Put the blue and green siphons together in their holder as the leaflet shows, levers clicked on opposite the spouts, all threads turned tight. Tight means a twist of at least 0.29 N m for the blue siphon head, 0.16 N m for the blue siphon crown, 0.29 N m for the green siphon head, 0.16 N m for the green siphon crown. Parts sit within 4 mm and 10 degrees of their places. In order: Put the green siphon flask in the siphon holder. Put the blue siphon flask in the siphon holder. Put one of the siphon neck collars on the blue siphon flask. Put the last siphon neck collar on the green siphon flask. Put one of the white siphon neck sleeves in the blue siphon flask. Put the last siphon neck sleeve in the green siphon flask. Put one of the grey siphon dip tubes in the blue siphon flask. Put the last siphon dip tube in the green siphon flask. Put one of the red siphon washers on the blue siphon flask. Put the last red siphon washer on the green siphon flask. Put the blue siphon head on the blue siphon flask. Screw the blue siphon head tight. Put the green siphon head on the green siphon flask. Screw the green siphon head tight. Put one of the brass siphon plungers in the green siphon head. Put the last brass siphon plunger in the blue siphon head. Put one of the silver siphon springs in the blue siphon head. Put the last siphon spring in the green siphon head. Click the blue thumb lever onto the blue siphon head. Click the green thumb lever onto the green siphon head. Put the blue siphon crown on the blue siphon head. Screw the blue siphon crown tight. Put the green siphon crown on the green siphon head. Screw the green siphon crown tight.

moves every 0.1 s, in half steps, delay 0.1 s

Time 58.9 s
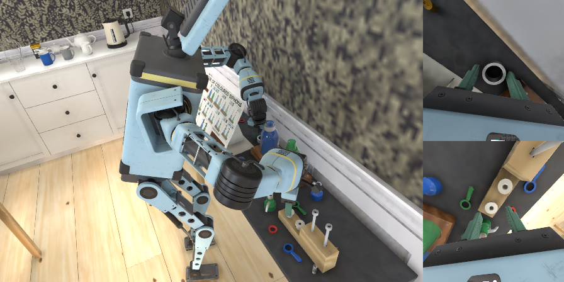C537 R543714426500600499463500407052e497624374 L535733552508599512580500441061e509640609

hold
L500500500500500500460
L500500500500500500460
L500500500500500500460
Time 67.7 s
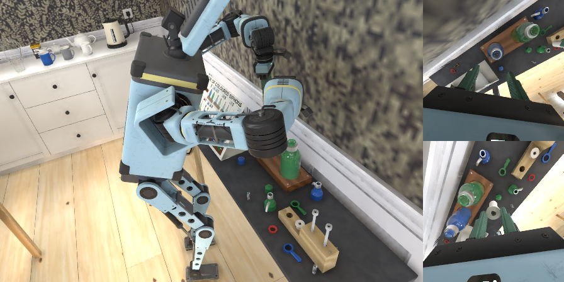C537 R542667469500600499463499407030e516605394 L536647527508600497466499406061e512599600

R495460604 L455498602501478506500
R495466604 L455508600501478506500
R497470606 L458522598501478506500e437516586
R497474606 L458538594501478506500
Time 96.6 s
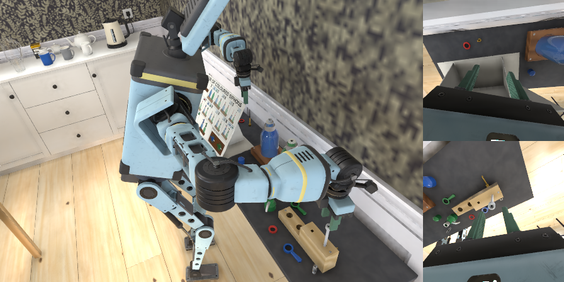C537 R561681385500600500516500401038e486617368 L517682570500600500509500400061e483619639

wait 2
R502508502
R504516504
R505528507
R505534507
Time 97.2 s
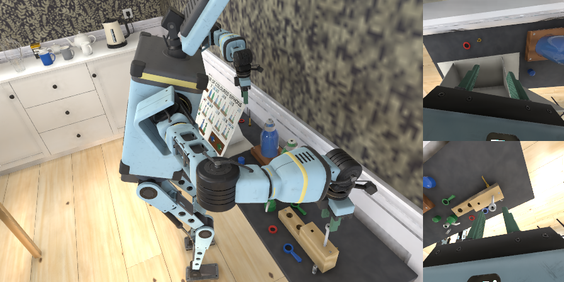C537 R562683386500600500516500401038e486618368 L517682570500600500509500400061e483619639

R502530504
R500518502
R500510500
hold
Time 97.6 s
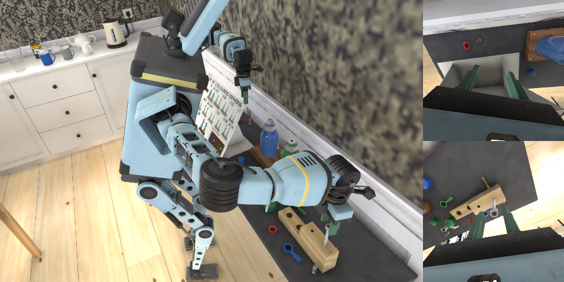C537 R562689387500600500516500401038e488619369 L517682570500600500509500400061e483619639

R500502500
R500500500500500500462
hold
hold
hold
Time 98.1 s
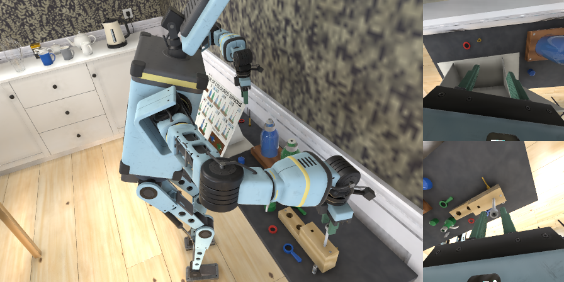C537 R562689387500600500516500401022e488619369 L517682570500600500509500400061e483619639

hold
hold
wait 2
R500486500
R500468500
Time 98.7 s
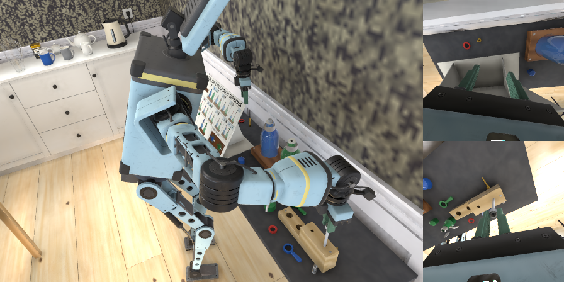C537 R562689387500600500515500401016e488619369 L517682570500600500509500400061e483619639

R500440502
R500416502
R500402502e498474500
R499400506e502470502
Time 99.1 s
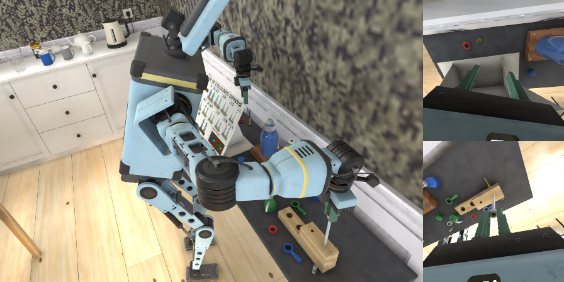C537 R562674387501600500516500401016e486617368 L517682570500600500509500400061e483619639

R501402528e507468511
R498414554
R496424574
R495434584
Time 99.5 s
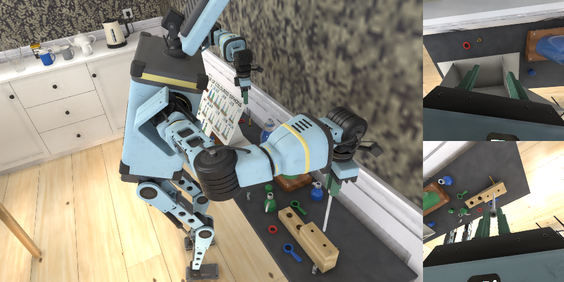C537 R561654394501600500516500401016e488611370 L517683570500600500509500400061e483619639

R495444590
R496450592e528464525
R496454594e533460532
R494454598e536462536
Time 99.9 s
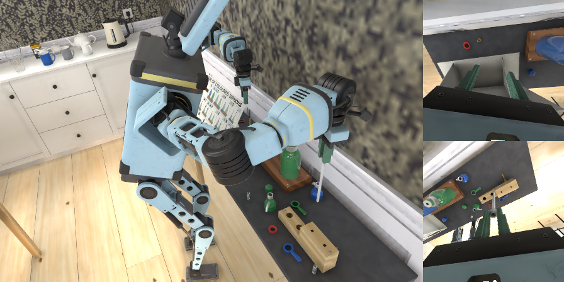C537 R560642414500600500516499401016e494604374 L517682570500600500509500400061e483619639

R494458598e536466538
R496460600e536458544
R496464600
R494462600
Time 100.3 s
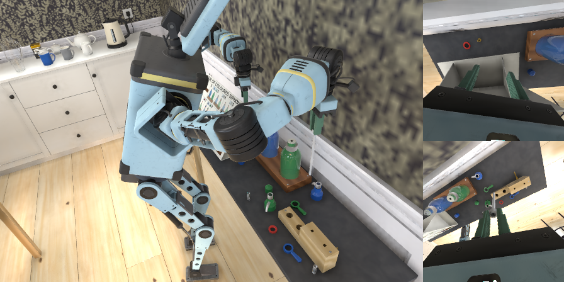C537 R559633435500600499516499401016e501595383 L517682570500600500509500400061e483619639

R493466602
R495468602
R495474602e531464566
R493478604e529464569
